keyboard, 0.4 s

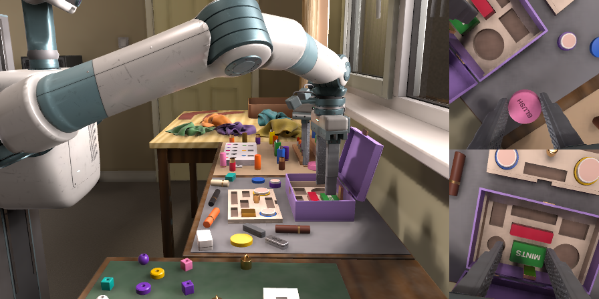R 229 301 888, 0 100 0, -4 0 100, 65. L 248 297 1072, 0 100 0, -86 0 51, 49. Base. Camera 1091, 0 23 97, 100 2 0

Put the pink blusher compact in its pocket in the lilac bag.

R> a65 r5 s49 q14 x7 L> a19 r9 s75 e1 x4
